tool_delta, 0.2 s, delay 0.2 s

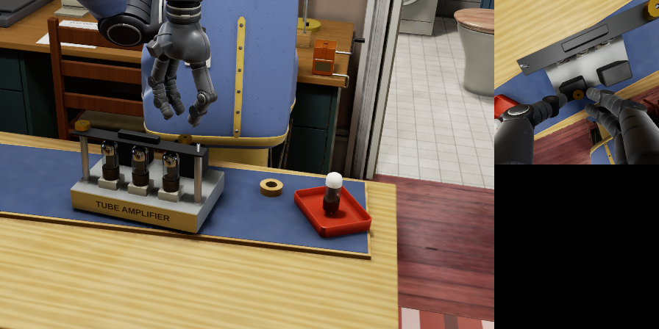R -94 531 1147, 0 100 0, -75 0 66, 32, tips 0 -28 176, 15 26 178, -15 26 178. Camera 725, 2 49 87, 100 -5 0

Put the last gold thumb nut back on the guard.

R492494524500500470499t500500500i500499500m500500500
